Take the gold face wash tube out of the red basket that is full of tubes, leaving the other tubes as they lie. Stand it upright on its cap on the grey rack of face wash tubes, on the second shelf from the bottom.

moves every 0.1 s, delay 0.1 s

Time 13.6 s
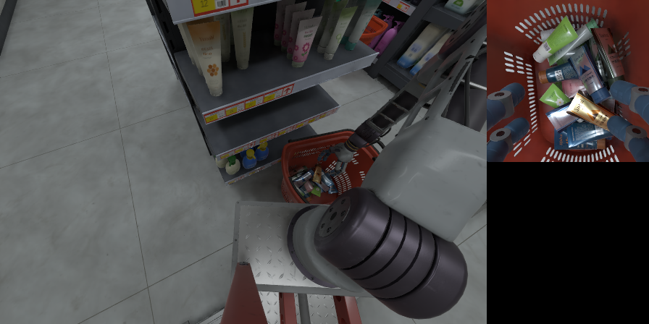C564 R607691334471594482479513597076t518454647i518546647m482546646r482454647e611539327

R516525502509478505500
R516525503510478505500
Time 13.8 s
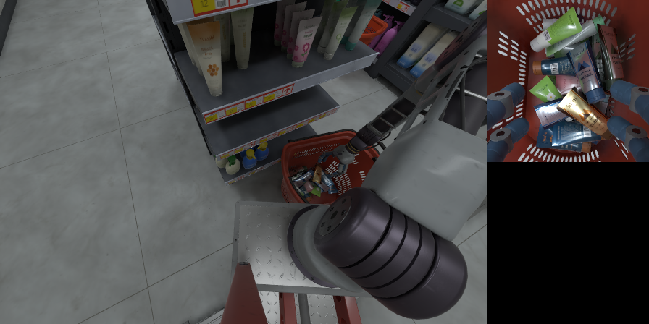C564 R611696334469594483463505593076t518454647i518546647m482546646r482454647e615544326

R516525503510477505500
R515525503510477504500
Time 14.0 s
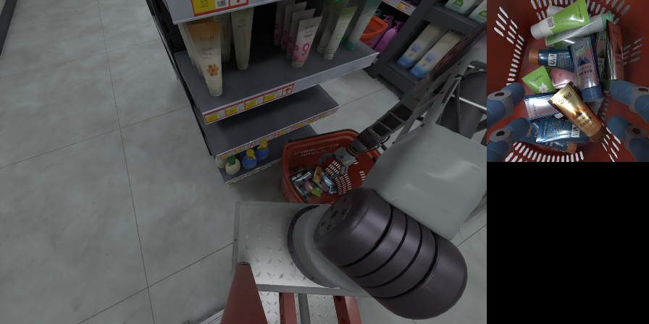C564 R614701335468594484449497586076t518454647i518546647m482546646r482454647e617550325

R515525504511478504500
R515525505511479504500
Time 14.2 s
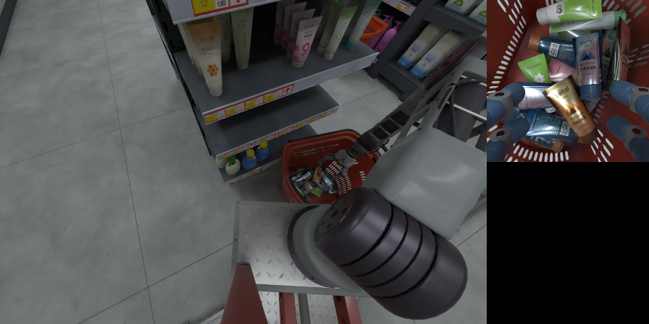C564 R617707335468594486435490576076t518454647i518546647m482546646r482454647e620556324

R514524505511479503500
R513522504510480502500
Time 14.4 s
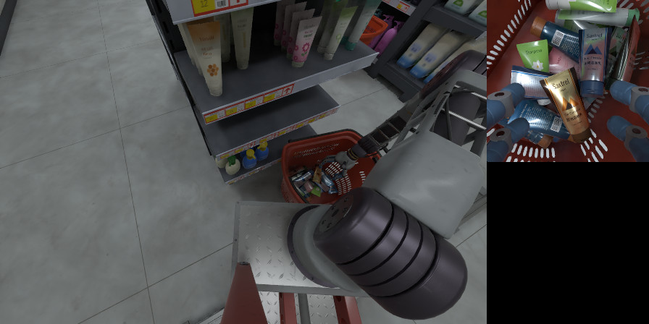C564 R620712337467594488425482564076t518454647i518546647m482546646r482454647e622561323

R512519504509482502500
R509515503507486501500
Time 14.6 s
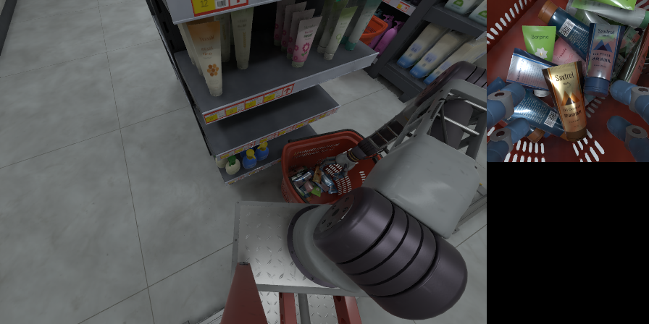C564 R623716338467594490417476551076t518454647i518546647m482546646r482454647e623567322

R506511502506491500500
R503506501503495500500
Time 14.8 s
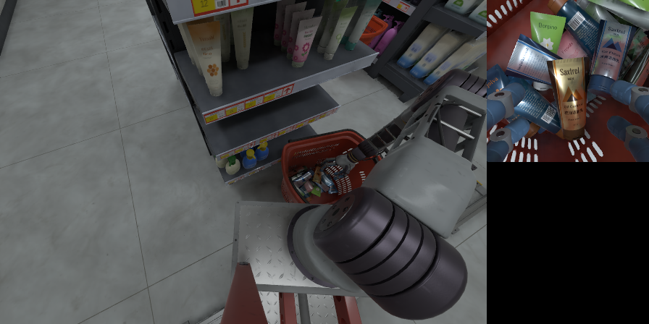C564 R624719338467594491413474542076t518454647i518546647m482546646r482454647e624570321

hold
hold
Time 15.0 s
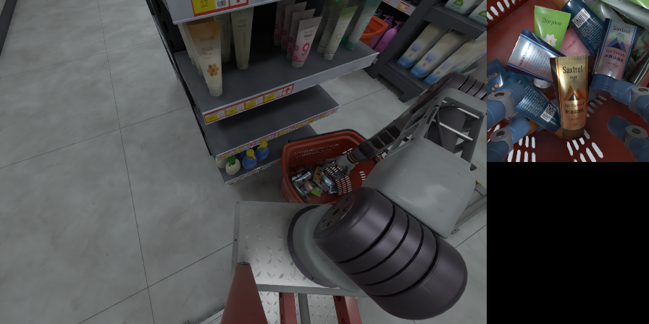C564 R625720339467594492412473539076t518454647i518546647m482546646r482454647e624572321

hold
R501506506502501500500t500503500i500497500m500496500r500503500
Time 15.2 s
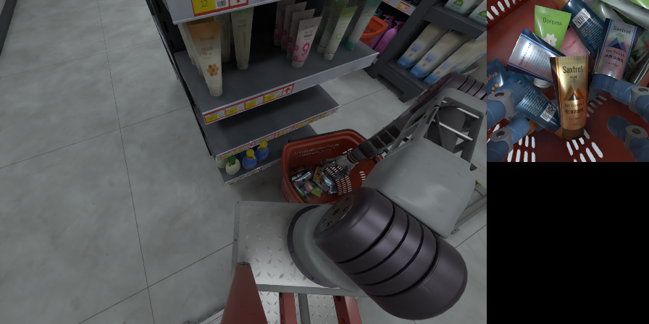C564 R625720339467594492412473539076t518454647i518546647m482546646r482454647e624572321

R501513512504502500500t500505500i500495500m500495500r500505500
R500520517506502499500m500495500
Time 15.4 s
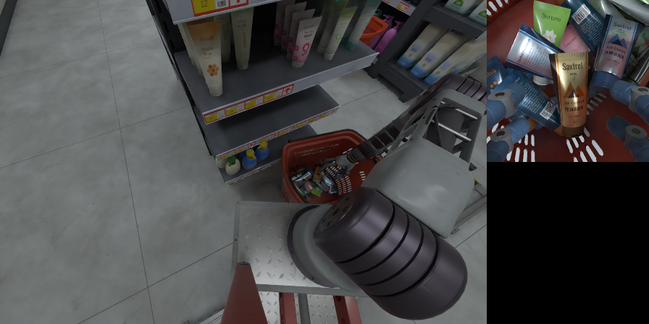C564 R625722340467594494412472539074t518455647i518545647m482545646r482455647e624573321

R500524519508503498500t500504500i500495500m500496500r500505500
R498527516509504498500t500504500i500493500m500493500r500507500
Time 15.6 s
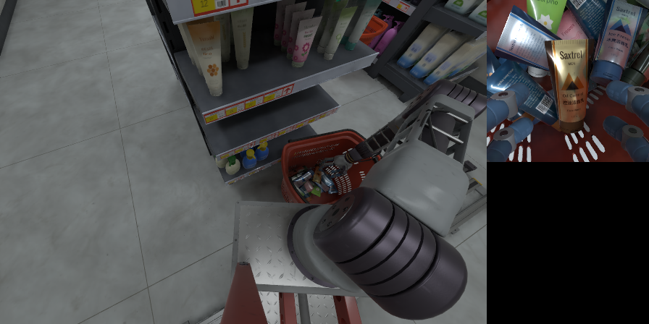C564 R625726344468595498413471539068t518458647i518542647m482542646r482458647e624577321

R496527511509504499500t500514498i500479497m500479497r500521497
R495522507506502499500t500501500i500499500m500499500r500501500
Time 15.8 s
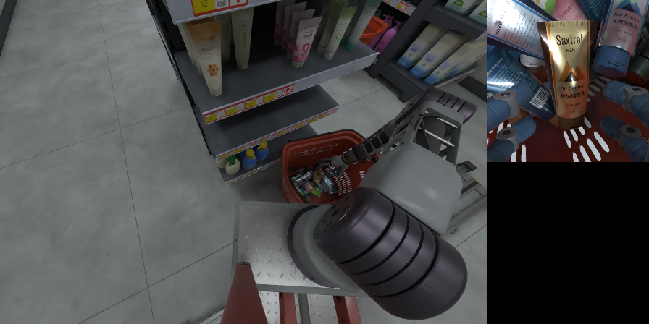C564 R625732347469595505414470540062t518461647i518538647m482538646r482462647e623582321

R496517503
R496514502
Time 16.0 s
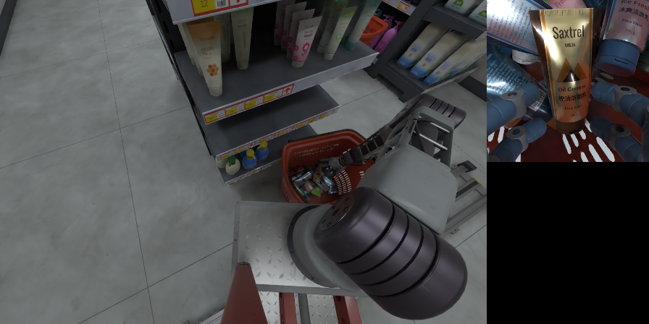C564 R624736349469595509414469540049t518466646i518531646m482531646r482469646e622587320

R496513501
R495512501
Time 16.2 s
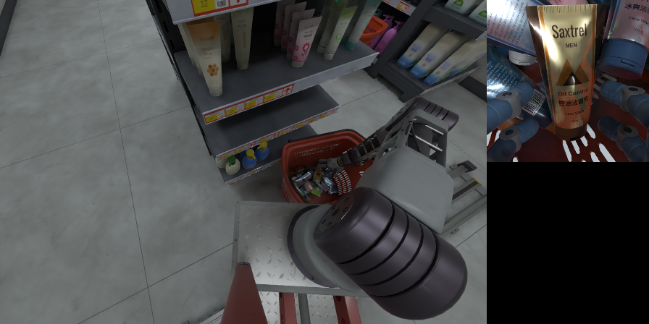C564 R623739349470595509414469540060t518462647i518538647m482538646r482462647e622589320

R496511501
R498507501
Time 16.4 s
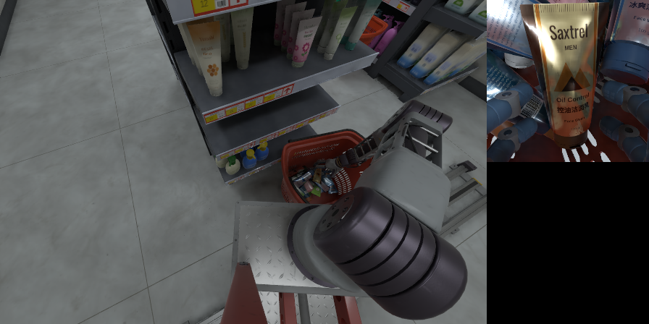C564 R622741349470595509414469540061t518461647i518538647m482538646r482462647e621592320

hold
hold
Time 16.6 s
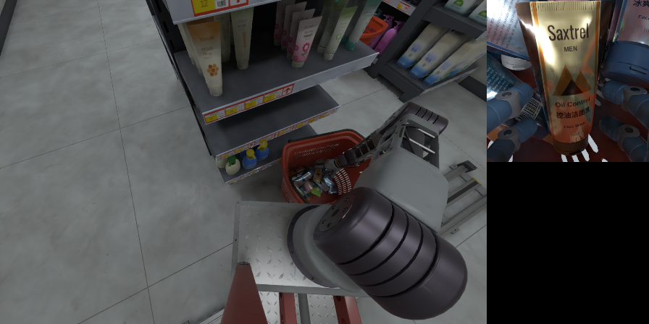C564 R622743349470595509414469540061t518461647i518539647m482538646r482461647e620594320

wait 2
Rt500502500i500498500m500498500r500502500
Rt500505500i500495500m500495500r500505500
Rt500509500i500491500m500491500r500509500
Rt500511500i500489500m500489500r500511500
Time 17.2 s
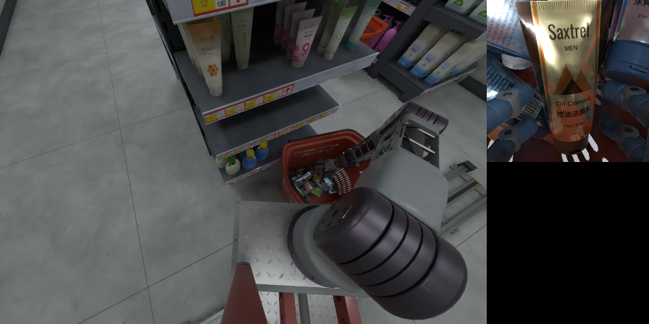C564 R622743349470595509414469540058t518463647i518537647m482537646r482463647e620594320

Rt500511500i500489500m500489500r500511500
Rt500503499i500495499m500496499r500504499
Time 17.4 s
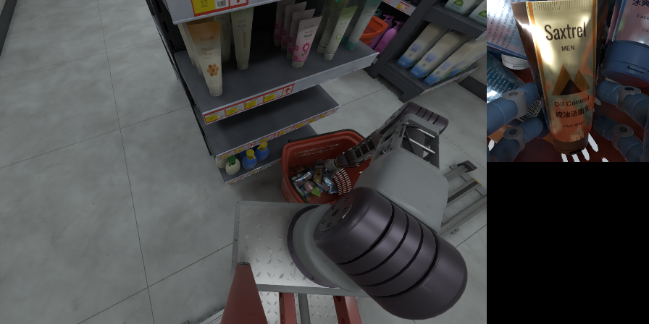C564 R622743349470595509414469540048t518469647i518533647m482530647r482470647e620594320

Rt500508497i500486496m500490497r500509497
Rt500514495i500477493m500481494r500516494
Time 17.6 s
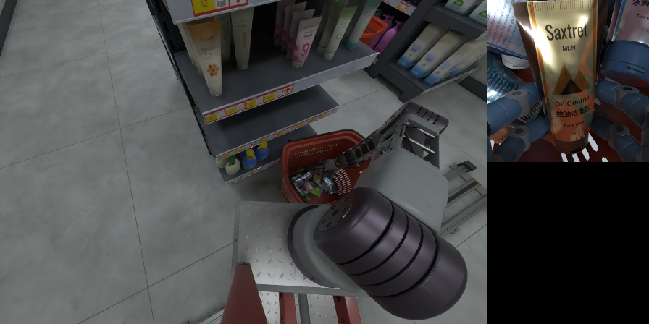C564 R622743349470595509414469540047t518469648i518533648m482529647r482473647e620594320

Rm500482494
R502498500i500479494m500483495
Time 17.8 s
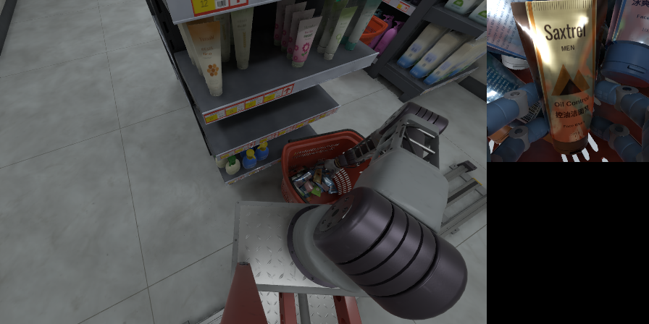C564 R622743349470595509414469540046t518469646i518531647m482528646r482473646e620594320

R504496499
R505494499
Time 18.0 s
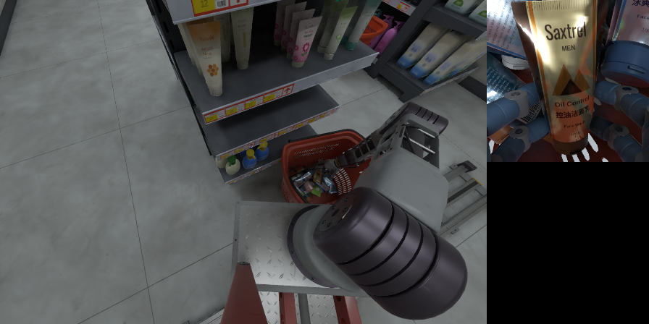C564 R622743349470595509414469540045t518470646i518531647m482528646r482474645e620594320

R503493498
R503491498
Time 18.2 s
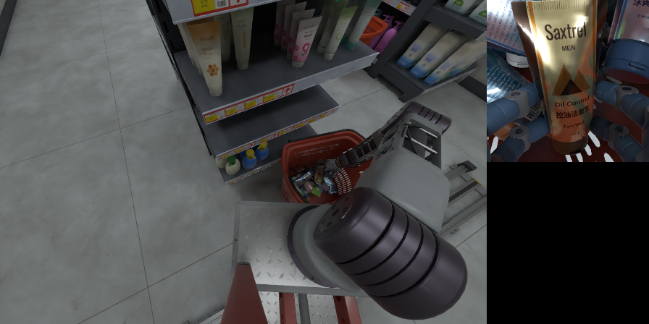C564 R623741349470595509414469540045t518470646i518531647m482528646r482474645e621593320

R503487499
R503479500
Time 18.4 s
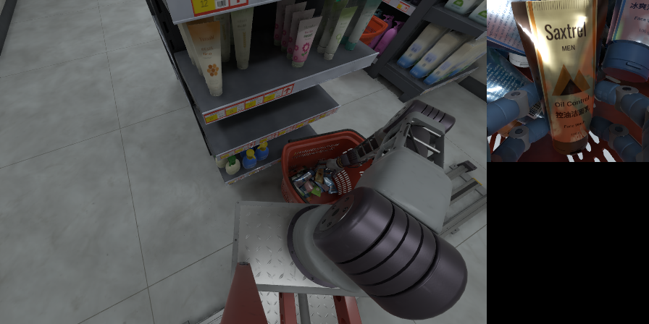C564 R623740348470595509414469540045t518470646i518531647m482528646r482474645e622591320

R501472499
R501472500
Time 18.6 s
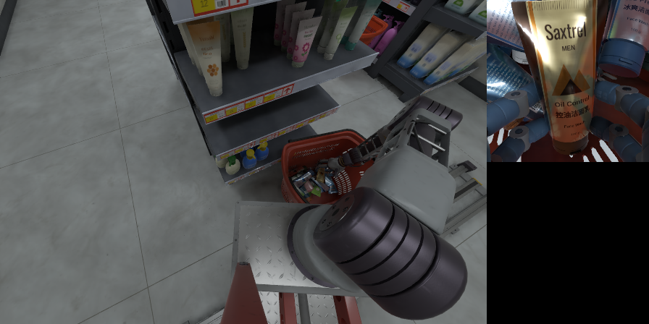C564 R624736348470595509414469540045t518470646i518531647m482528646r482474645e622587320

R500477500
R500487500
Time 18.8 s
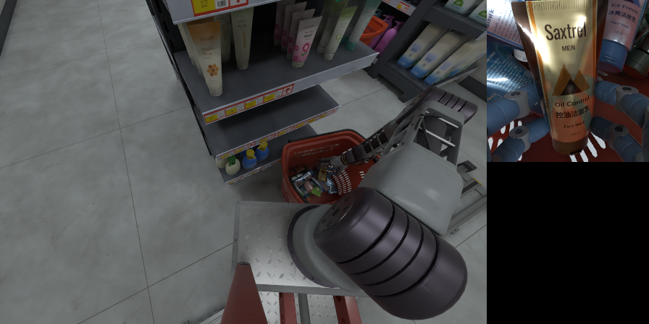C564 R624730348470595509414469540045t518470646i518531647m482528646r482474645e623580321

hold
hold
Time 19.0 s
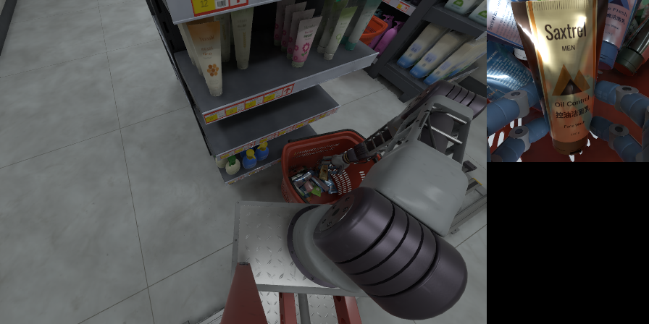C564 R624727348470595509414469540045t518470646i518531647m482528646r482474645e624577321

R502490499
R503479497501500501500
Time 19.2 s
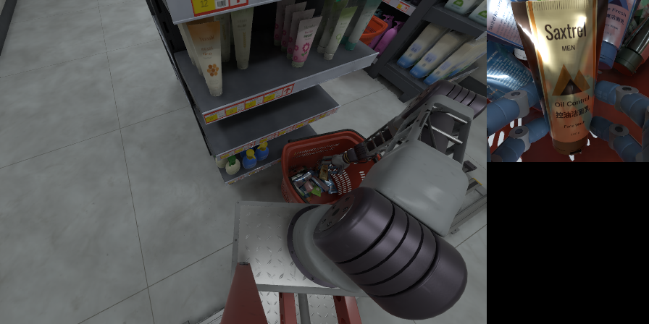C564 R624727348470595509414469540045t518470646i518531647m482528646r482474645e624577321

R505467495501502503500
R504460493500506505500
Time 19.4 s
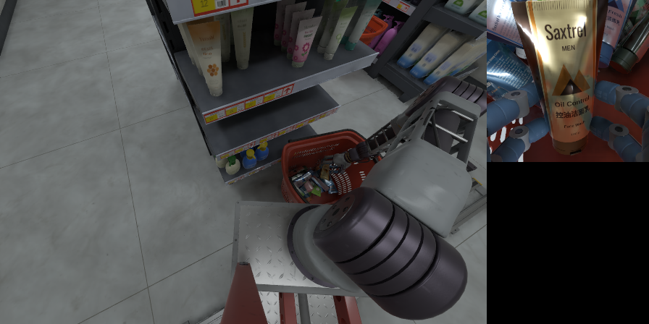C564 R625722348469595510414468539045t518470646i518531647m482528646r482474645e624573321

R501453493500510507500
R497453493499513509500
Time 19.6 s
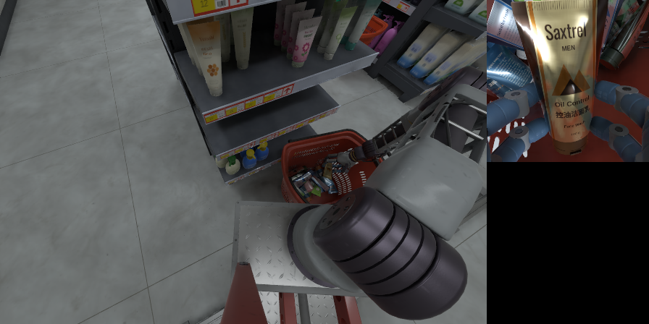C564 R626714346467594511416465543045t518470646i518531647m482528646r482474645e626566319

R494457494499515511500
R491462497499516512500
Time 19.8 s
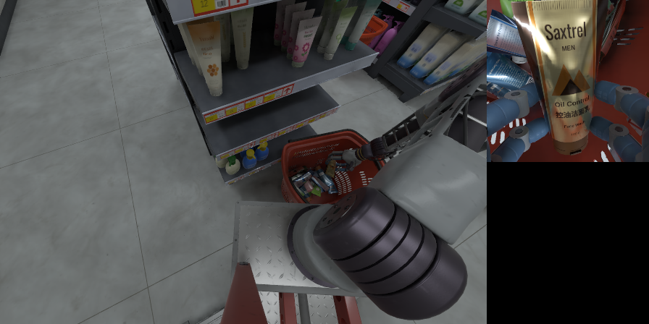C564 R625704345463592514423461550045t518470646i518531647m482528646r482474645e628557316

R490466499499517512500
R489469501499517512500
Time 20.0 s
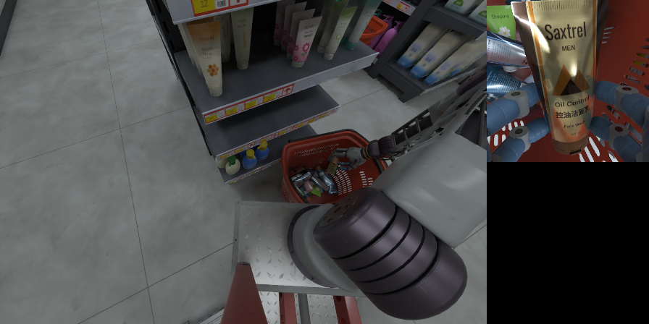C564 R623694344456588519436454561045t518470646i518531647m482528646r482474645e629548312

R489470502499516512500
R489470503499515512500
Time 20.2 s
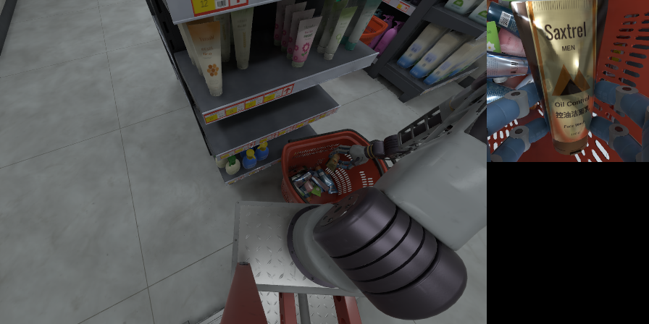C564 R621689345453585523445451567045t518470646i518531647m482528646r482474645e630546311

R488471504499515513500
R487472504499516513500i500479493r500514496
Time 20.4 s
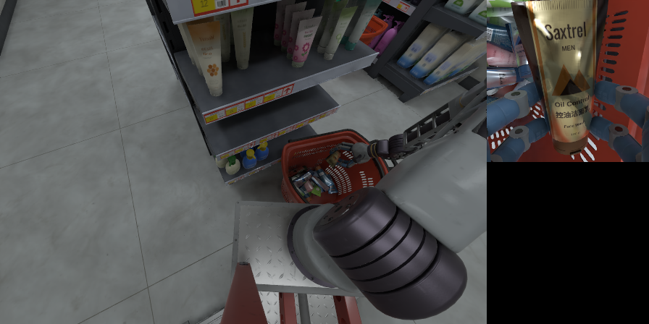C564 R619683345449581528457447573045t518470646i518531647m482528646r482474645e630542310

R487471505499515513500
R487471505500515513500
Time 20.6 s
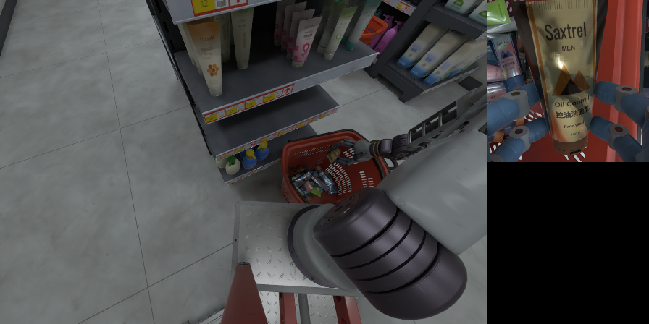C564 R616677346445577534471445578045t518470646i518531646m482528646r482474645e630538308

R487472506500515514500
R487473507499515514500
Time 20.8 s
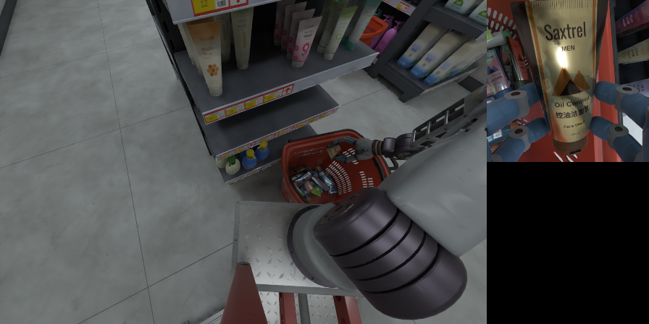C564 R613671348442572539484443581045t518470646i518531646m482528646r482473645e629535307

R487473507499514514500
R487474507500514514500
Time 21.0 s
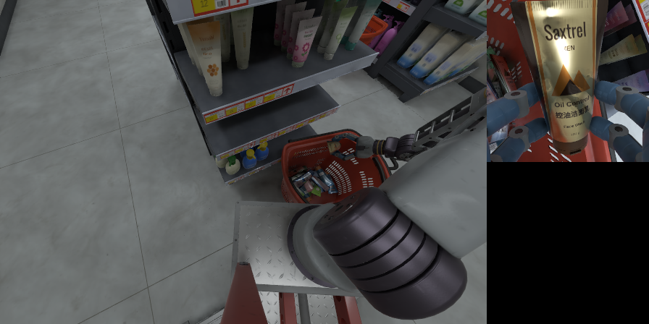C564 R610665349440566545499443582045t518470646i518531646m482528646r482473645e629532306

R487474508500514514500
R487475509499513515500
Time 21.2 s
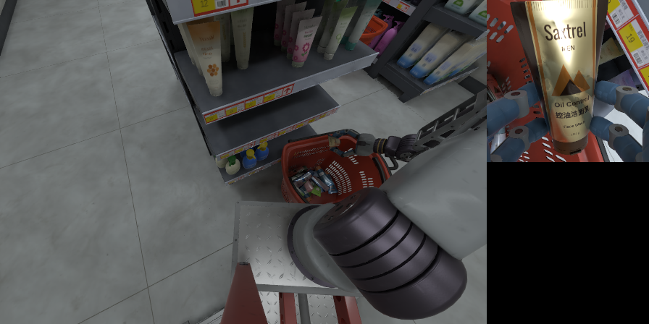C564 R607659351439560551513444582045t518470646i518531646m482528646r482473645e629529305

R487475509499513515500
R487476509499513515500
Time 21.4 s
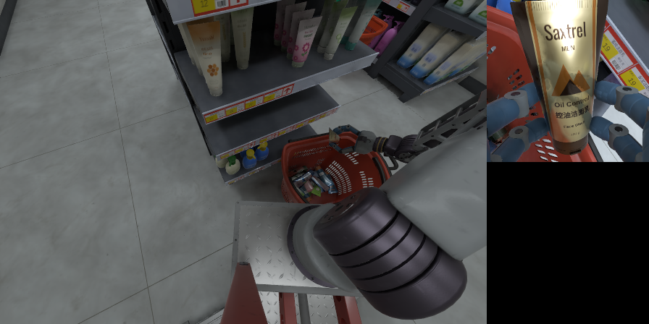C564 R604654353438555557527447580045t518470646i518531646m482528646r482473645e628527304

R487476510499513515500
R487476510500513516500
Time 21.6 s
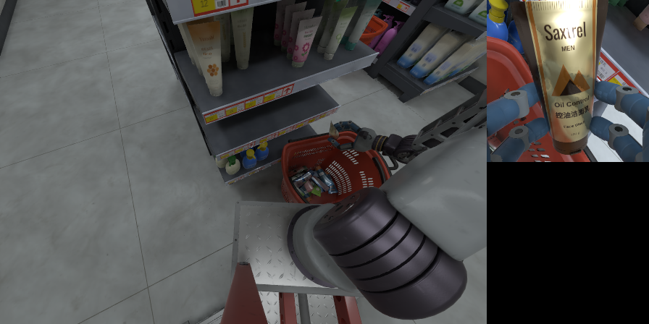C564 R602649355439549562540451577045t518470646i518531646m482528646r482473645e627525304

R487477511500513516500
R488478511499512516500
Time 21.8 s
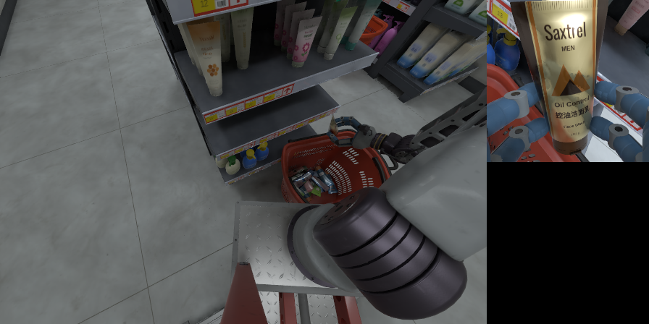C564 R599643357440542568552457573045t518470646i518531646m482528646r482473645e625523305

R487479512499512516500
R486480513499512516500
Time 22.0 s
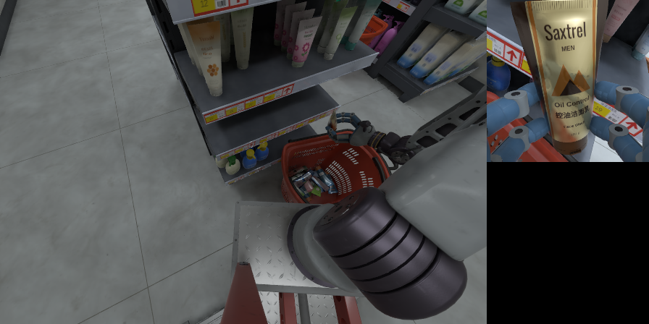C564 R597639360442536573563464568045t518470646i518531646m482528646r482473645e624522306

R486482515499511516500
R486484517499511516500
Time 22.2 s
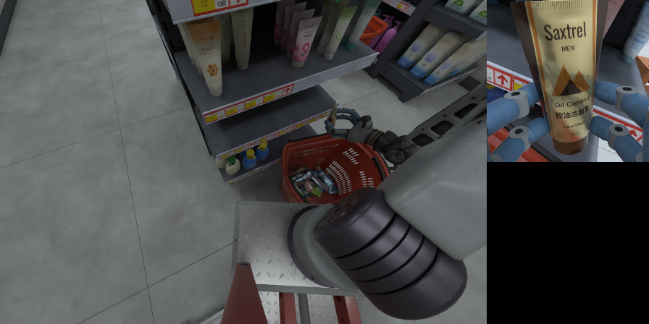C564 R594634363445531578573472563045t518470646i518531646m482528646r482473645e622521307

R483487522499511517500
R481490526499511516500
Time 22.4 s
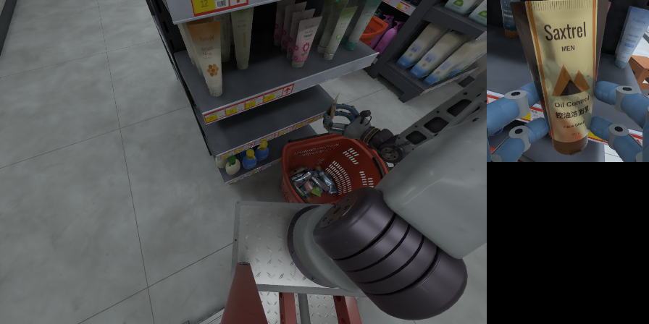C564 R591631366448525582580482557045t518470646i518531646m482528646r482473645e619520310

R480496531499509513500
R480501533500507510500
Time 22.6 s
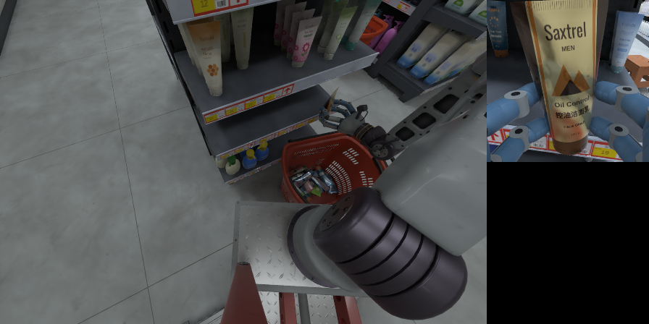C564 R587628372452520585586492550045t518470646i518531646m482528646r482473645e615521315

R482505531500505507500
R486507525
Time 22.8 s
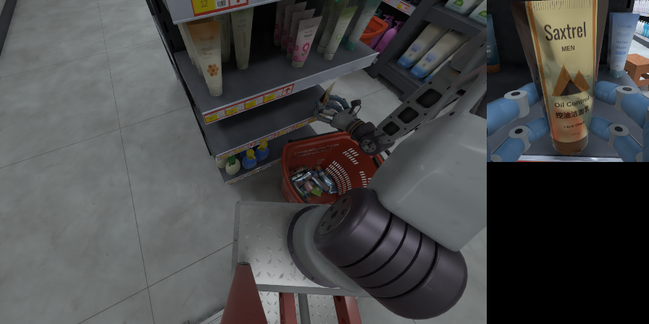C564 R583628379455517588589499546045t518470646i518531646m482528646r482473645e610523321

R489507520
R491506517501501500500
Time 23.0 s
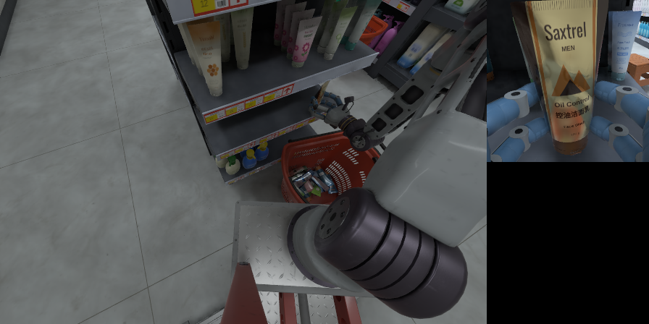C564 R580630384456516589590502544045t518470646i518531646m482528646r482473645e605525325

R495503510
hold
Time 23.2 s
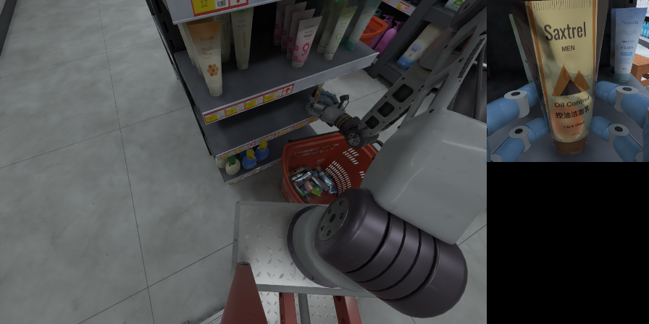C564 R578631388457516589590502543045t518470646i518531646m482528646r482473645e603527328

R500500500
hold
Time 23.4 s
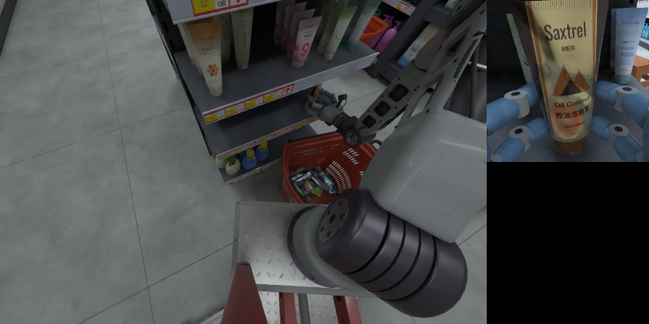C564 R577631389457515589590502543045t518470646i518531646m482528646r482473645e602527328

hold
R500502500499500499500
R500504500498500499500
